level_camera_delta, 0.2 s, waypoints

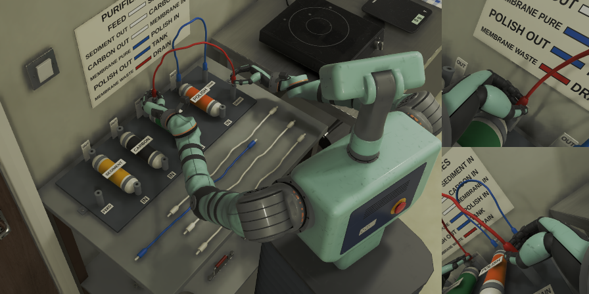R 69 1312 1317, -93 9 -36, -37 -6 93, 11, tips 13 29 103, 17 52 104, 3 53 104. L -187 1312 1247, -6 21 98, 100 3 6, 10, tips 12 -27 105, 17 -49 106, 3 -49 105. Base. Camera 1411, 1 78 62, 100 -2 0

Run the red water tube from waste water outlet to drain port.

R500503501499500500489t501508497i500495499m500498499 L500504500500499500490t502486495i500507497m500505498 B500501500
